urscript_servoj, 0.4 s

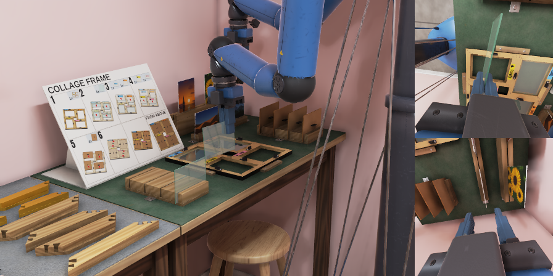R joints 14 36 67 0 -103 -104, 627 -349 229, 1 0 -100, 100 0 1, 43. L joints -23 -2 105 1 -109 108, 371 85 131, -11 2 -99, 99 -10 -11, 6. Torso joints 820. Base. Camera -549 1426 614, 57 -77 -30, -81 -59 -1
servoj([0.2387, 0.6331, 1.1774, 0.0001, -1.8047, -1.8088]) # right
rq_move(137) # right
servoj([-0.4050, -0.0361, 1.8262, 0.0247, -1.8951, 1.8795]) # left
rq_move(240) # left
set_torso([0.820])
set_base([0.000, 0.000, 0.0000])

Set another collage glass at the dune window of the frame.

servoj([0.2391, 0.6325, 1.1782, 0.0007, -1.8049, -1.8090]) # right
servoj([-0.6764, 0.1290, 1.6068, 0.0926, -1.8944, 2.0995]) # left
rq_move(255) # left
set_base([0.000, 0.000, -0.0004])
